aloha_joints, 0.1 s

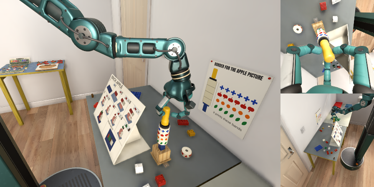R joints 45 45 45 -7 -67 -163, 458 -378 988, -14 24 -96, -48 83 28, 32, tips 0 -24 136, 21 12 136, -21 12 137. Torso joints 844. Base. Camera 102 -653 1304, 56 69 -47, 78 -62 2
[0.782, 0.794, 0.781, -0.118, -1.171, -2.853, 0.21, 0.000, -0.024, 0.136, 0.021, 0.012, 0.136, -0.021, 0.012, 0.137, 0.844, 0.000, 0.000, 0.000]

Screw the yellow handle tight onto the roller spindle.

[0.782, 0.794, 0.779, -0.128, -1.173, -2.827, 0.15, 0.000, -0.019, 0.136, 0.017, 0.010, 0.136, -0.016, 0.009, 0.137, 0.844, 0.000, 0.000, 0.000]
